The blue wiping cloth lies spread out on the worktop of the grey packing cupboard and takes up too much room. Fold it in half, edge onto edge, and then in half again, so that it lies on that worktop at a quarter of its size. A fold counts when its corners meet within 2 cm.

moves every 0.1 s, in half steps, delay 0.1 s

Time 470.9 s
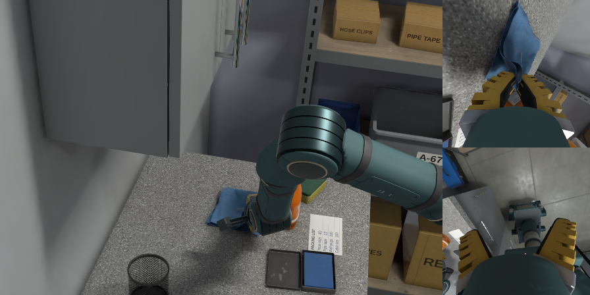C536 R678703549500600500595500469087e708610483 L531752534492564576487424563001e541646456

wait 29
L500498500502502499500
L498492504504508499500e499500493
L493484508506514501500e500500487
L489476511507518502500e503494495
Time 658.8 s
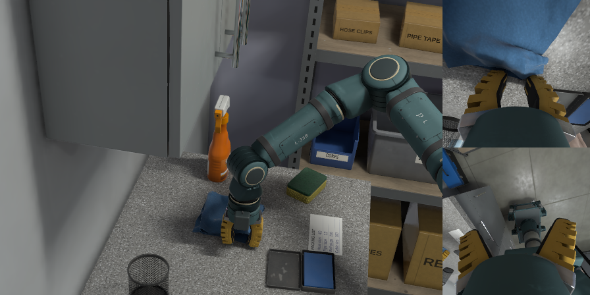C536 R678703549500600500595500469087e708610483 L523761522500600495599499488032e594673548

L500504500500500500497
hold
hold
L500504500500500500490
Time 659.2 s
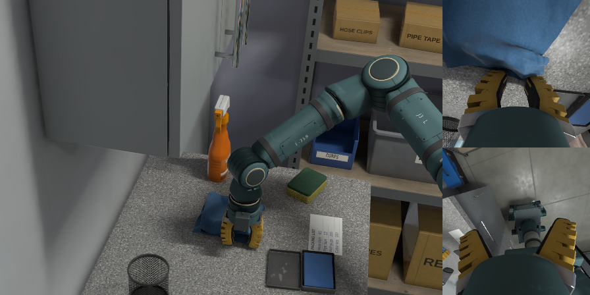C536 R678703549500600500595500469087e708610483 L523761522499600495599500488031e594672548

hold
hold
hold
hold
L504504502499504498500
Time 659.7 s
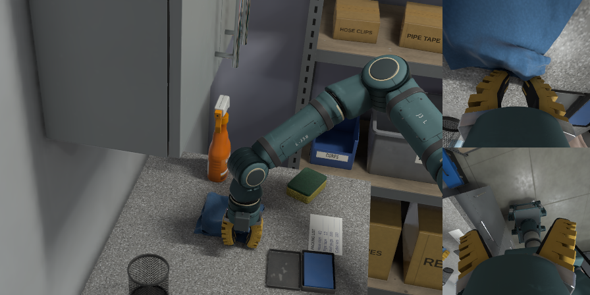C536 R678703549500600500595500469087e708610483 L523761522499600495599500488024e594672548

L506504501499506498500
L506504501
L504502502500504500500
hold
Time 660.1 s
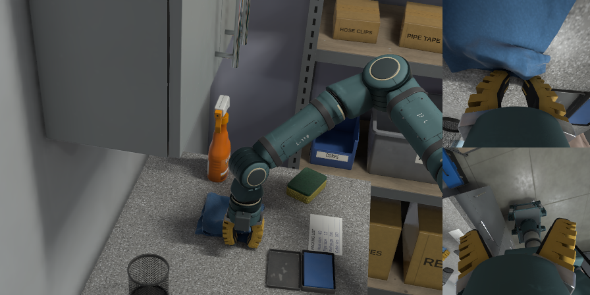C536 R678703549500600500595500469087e708610483 L524761522499600495599500485024e595672548

hold
L500504500
hold
L500502500
